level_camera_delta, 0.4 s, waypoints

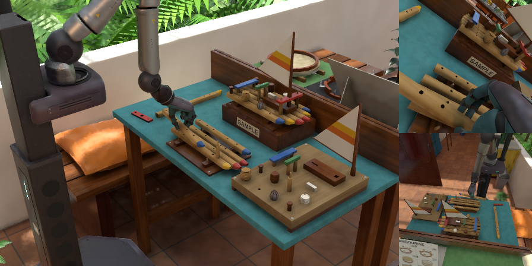R -89 885 1573, 0 100 1, 89 0 46, 19, tips 15 30 124, 24 65 125, 6 65 125, -10 43 56, -22 42 51. Base. Camera 986, -1 50 86, 100 3 0

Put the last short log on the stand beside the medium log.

R534522442499483500485t501514497i499493498m499493497r500499501l500500500 B500500500
